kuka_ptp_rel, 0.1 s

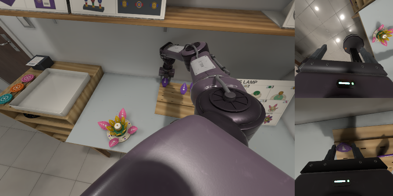R joints 73 56 -109 34 -62 21 132, 468 -617 53, 0 0 -100, -83 -55 0, 50. L joints -19 137 34 112 -76 43 140, 428 277 422, 0 0 -100, 0 -100 0, 110. Torso joints 813. Base. Head -45 54. Camera 108 -54 715, 42 -42 -81, -71 -71 0

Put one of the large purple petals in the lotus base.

R: PTP_REL {A1 0.86, A2 0.89, A3 0.37, A4 1.42, A5 -0.76, A6 -0.90, A7 0.02}
R: GRIP(40.6)
